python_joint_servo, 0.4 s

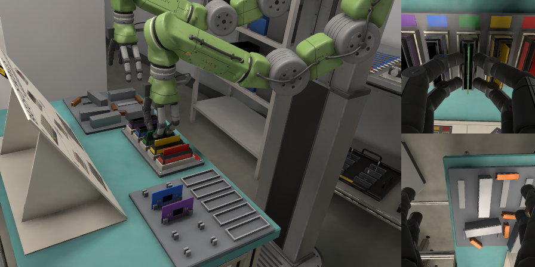R joints 20 -22 77 56 122 145 12, 451 -334 97, 0 0 -100, 0 100 0, 126, tips 18 -74 147, 18 74 147, -18 74 147, -18 -74 147. L joints -26 5 40 67 124 145 58, 493 -6 59, 0 -2 -100, 1 100 -2, 11, tips 18 13 146, 18 -13 146, -18 -15 146, -18 14 146. Torso joints 787. Base. Camera 890 718 542, -51 -70 -51, -84 54 10
right.servo_j([0.353, -0.381, 1.349, 0.978, 2.130, 2.536, 0.206])
right.gripper.move(0.126)
right.move_thumb(0.018, -0.074, 0.147)
right.move_index(0.018, 0.074, 0.147)
right.move_middle(-0.018, 0.074, 0.147)
right.move_ring(-0.018, -0.074, 0.147)
left.servo_j([-0.447, 0.089, 0.696, 1.164, 2.161, 2.524, 1.011])
left.gripper.move(0.011)
left.move_thumb(0.018, 0.013, 0.146)
left.move_index(0.018, -0.013, 0.146)
left.move_middle(-0.018, -0.015, 0.146)
left.move_ring(-0.018, 0.014, 0.146)
torso.move(0.787)
base.move(0.000, 0.000, 0.000)

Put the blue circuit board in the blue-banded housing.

right.servo_j([0.353, -0.382, 1.349, 0.979, 2.130, 2.536, 0.206])
left.servo_j([-0.434, 0.069, 0.787, 1.132, 2.089, 2.615, 0.925])
left.gripper.move(0.013)
left.move_thumb(0.019, 0.014, 0.146)
left.move_index(0.018, -0.014, 0.146)
left.move_ring(-0.018, 0.015, 0.147)
